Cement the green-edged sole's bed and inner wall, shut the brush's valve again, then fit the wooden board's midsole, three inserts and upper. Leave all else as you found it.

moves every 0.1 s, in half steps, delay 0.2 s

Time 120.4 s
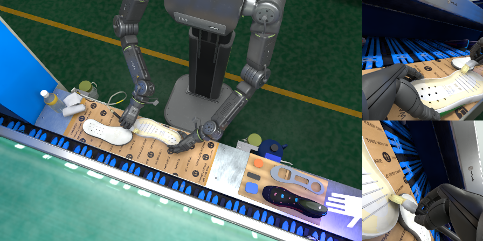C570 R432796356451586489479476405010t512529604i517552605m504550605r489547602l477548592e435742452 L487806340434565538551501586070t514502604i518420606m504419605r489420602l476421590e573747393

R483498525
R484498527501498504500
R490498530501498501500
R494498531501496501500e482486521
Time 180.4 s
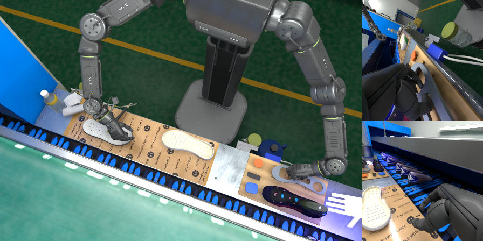C570 R443775337557582505524490403012t513522605i513557605m506536562r492533555l482532550e421696413 L619805296485591460593499464006t515475590i515450592m505464554r492467549l482466544e630725362

L397476538e530496547
L368488546e518502541
L353494553
L346498555r500499499l500499500
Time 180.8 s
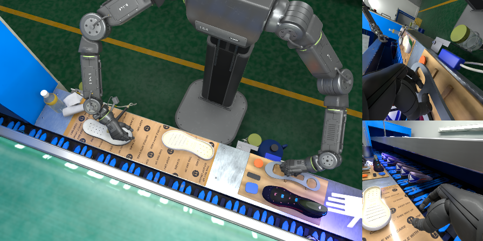C570 R443775337557582505524490403012t513522605i513557605m506536562r492533555l482532550e421696413 L607800300486591460593499464006t515475590i515450592m505463553r492466548l482466543e637723370

L343498555
L341498556
L343498555
L343498555
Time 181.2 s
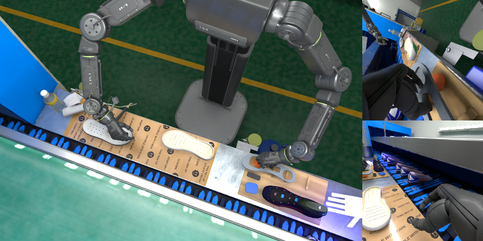C570 R443775337557582505524490403012t513522605i513557605m506536562r492533555l482532550e421696413 L582799309486591460593499464006t515475590i515450592m505463553r492465547l482465543e638725375

L343498555
L343496555
L344496553
L344496553
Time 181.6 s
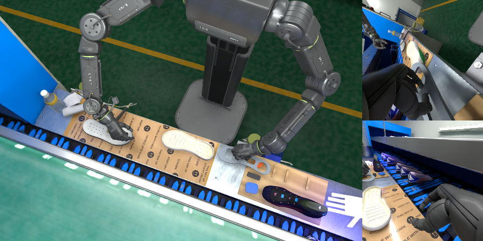C570 R443775337557582505524490403012t513522605i513557605m506536562r492533555l482532550e421696413 L556800318485591460593499464006t515475590i515450592m505463553r492465547l482465543e631731375

L344496553e395556514
L344496553e387554520
L346498555
L351498552500498500500
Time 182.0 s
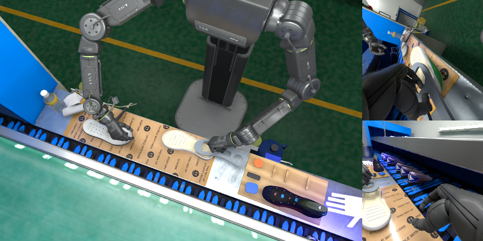C570 R443775337557582505524490403012t513522605i513557605m506536562r492533555l482532550e421695413 L530799326485591460593499464006t515475590i515450592m505463553r492465547l482465543e617740376

L361498551
L385504541e409512500
L424518528e441502489
L462524515e468498487
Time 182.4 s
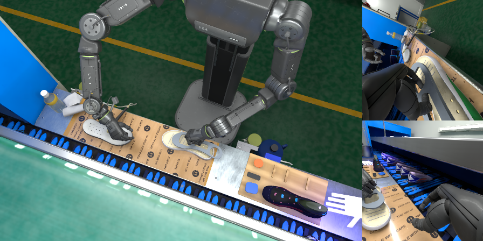C570 R443775337557582505523490403012t513522605i513557605m506536562r492533555l482532550e421695413 L505800335486591461593499464006t515475590i515450592m505463553r492465547l482465543e597747379

L486518506
hold
L501502501
hold
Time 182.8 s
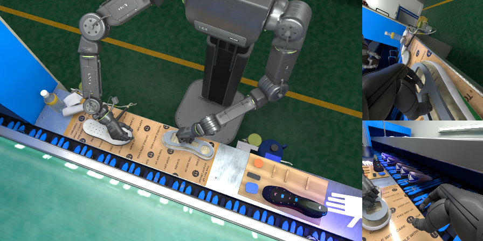C570 R443775337557582505523490403012t513522605i513557605m506536562r492533555l482532550e421695413 L498803337486591460593499464006t515475590i515450592m505463553r492465547l482465543e589747378

hold
hold
hold
L506500500
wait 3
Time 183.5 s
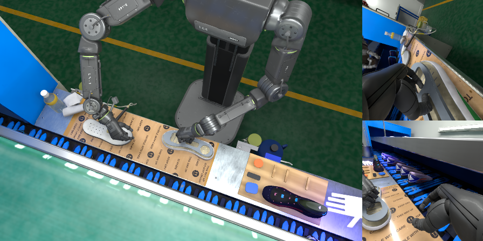C570 R443775337557582505523490403012t513522605i513557605m506536562r492533555l482532550e421695413 L498803337485591460593499464006t515475590i515450592m505463553r492465547l482465543e589747378

L500506503
L499514504500502500500e499498487
L499518504e500496480
L500520500e501494479
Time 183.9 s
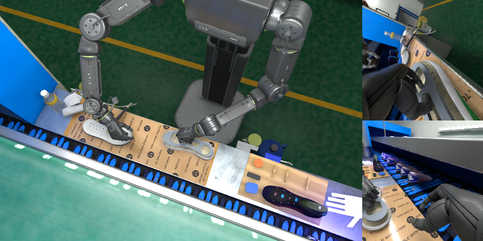C570 R443775337557582505523490403012t513522605i513557605m506536562r492533555l482532550e421695413 L498804337485591460593499464006t515475590i515450592m505463553r492465547l482465543e589747378

L501520501
L503516500
L501510501
L501504501t501492497i501507496r500499500
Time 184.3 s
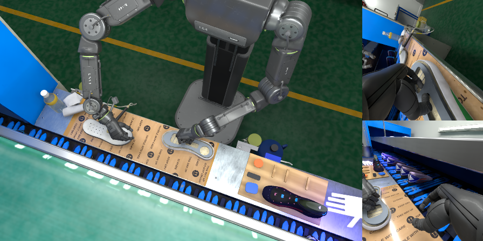C570 R443775337557582505523490403012t513522605i513557605m506536562r492533555l482532550e421695413 L498808337485591461593499464006t515475590i515450592m505463553r492465547l482465543e589747375

Lt500497499i500503499
Lt500501500i500499500r500501500
Lt500502500r500501500
Lt500502500i500498500
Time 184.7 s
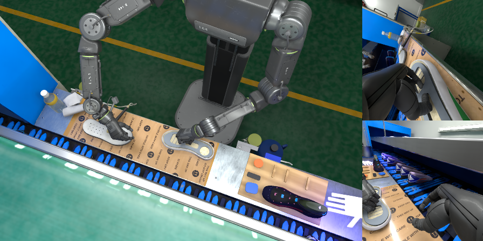C570 R443775338557582505523490403012t513522605i513557605m506536562r492533555l482532550e421695413 L498808337485591461593499464006t515475591i515449592m505463553r492464547l482465543e589747375

Lt500503500i500497500
Lt499505500i499493500m500500501r500500501l500501501
Lt500503500i499492500m500501505r500502502l500501503
Lt499500500m500500505r500501505
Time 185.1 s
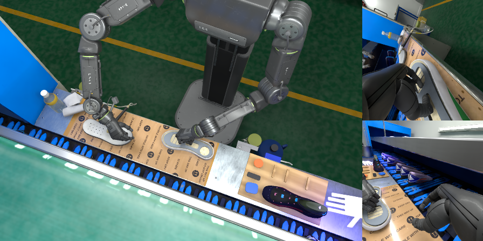C570 R443775337557582505523490403012t513522605i513557605m506536562r492533555l482532550e421696413 L498809337485591461593499464011t515478591i515447592m505463553r492465547l482465543e589747375

Lt500499500i499496500m500500505r500501503l501501505
L501496501t500499500m500500505r500500502
L501480501i500501500r499499503l500501503
L507460499500498503500t500504500i500498500m500500503
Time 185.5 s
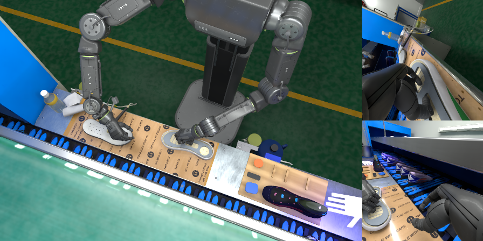C570 R443775337557582505523490403012t513522605i513557605m506536562r492533555l482532550e421695413 L498809337485591461593499464016t514480591i514440592m505463559r492467551l482467547e589747375

L528446483504484504500t499509500i499493500r500499503l500500501
L555444462508466506500t498510501i499491500r500500502
L589458437514442509500
L613476421518426510500t500504500
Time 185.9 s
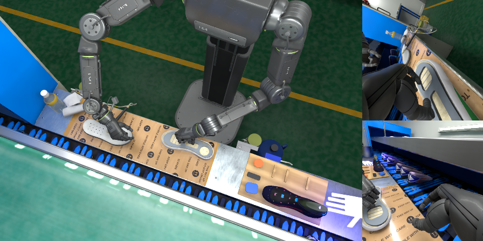C570 R443775337557582505523490403012t513522605i513557605m506536562r492533555l482532550e421695413 L500802336486591461595501468024t514485591i513435592m505463562r492466555l482467550e591747376

L630492410520416511500t500502500e541504552
L636498404523412511500e527504552
L639500404523410511500e513504547
L639500404523410511500e500504537
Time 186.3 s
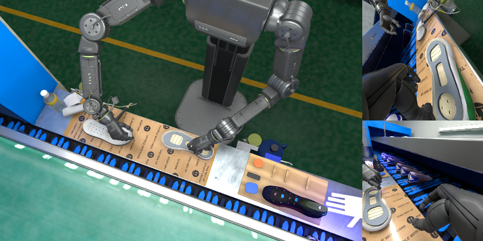C570 R443775337557582505523490403012t513522605i513557605m506536562r492533555l482532550e421696413 L518798323495594467599508509031t513491591i513431592m505463562r492466555l482467550e600747382

L640500403521410510500e487506527
L642500404521410510500e482506510
L642500404521410510500e490502490
L639500407521412510500e487498473
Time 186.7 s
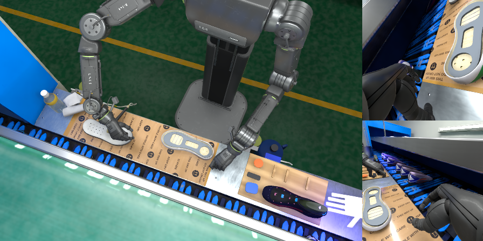C570 R443775337557582505523490403012t513522605i513557605m506536562r492533555l482532550e421696413 L541798307502598480582510557031t512491591i513431592m505463562r492466555l482467550e601748388

L629500411518418510500
L615498423517426509500
L591500441513442507500e486496460
L565500458510456504500e492496466
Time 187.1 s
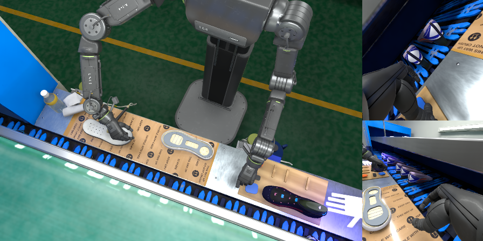C570 R443775337557582505523490403012t513522605i513557605m506536562r492533555l482532550e421695413 L563799292502600494545505589031t512491591i513431592m505463562r492466555l482467550e600748385

L540500475506474503500
hold
L507498496
hold
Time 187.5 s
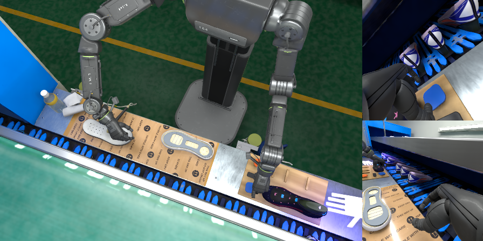C570 R443775337557582505523490403012t513522605i513557605m506536562r492533555l482532550e421695413 L573799285500600500523500597031t512491591i513431592m505463562r492466555l482467550e598747380

hold
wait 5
L504502518500506500500t501495499i501506500
L508506534500512500500t501489499i501510500
L513510550500518500500t500498500i500502500
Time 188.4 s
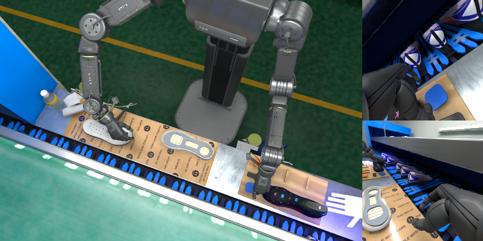C570 R443775337557582505523490403012t513522605i513557605m506536562r492533555l482532550e421695413 L573799285500600500522500598031t512491591i513431592m505463562r492466555l482467550e598747380

L515514558500520500500t500496499i500504499m500500497r500500498l500500498
L515522555500520500500t501499500i501503500m501500500r500501500l500500501
L513530550500518500500m500500501r500500501l500500501
L510536533t501498500i500502500r500500501
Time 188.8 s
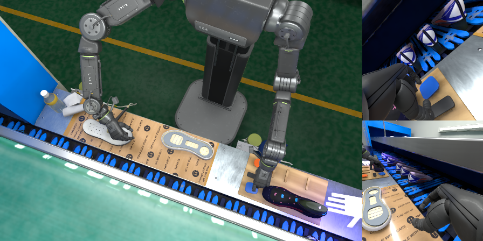C570 R443775337557582505524490403012t513522605i513557605m506536562r492533555l482532550e421695413 L575800293500600500531500595021t513484591i514438591m505463561r492466554l482467549e603747385

L506538517t500500499
L503536506t500497499i500504499m500500499r500500499l500500499
L501528501t500499500i500500501m500500499r501500500l501500500
L500518503t500498500i500502500r500500499l501500499
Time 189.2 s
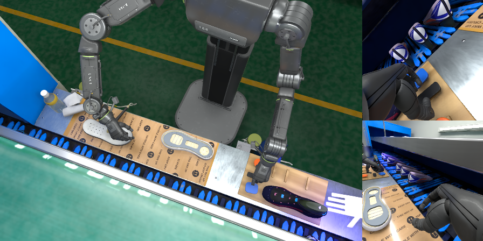C570 R443775337557582505523490403012t513522605i513557605m506536562r492533555l482532550e421696413 L576806298500600500537500593017t514482590i514441591m505463563r492466555l482467550e607746389

Li500502500m500500501r500500501l501500500
Lt501496500i501505500
L501500501t501496500i501505500
Lt500496500i500505500
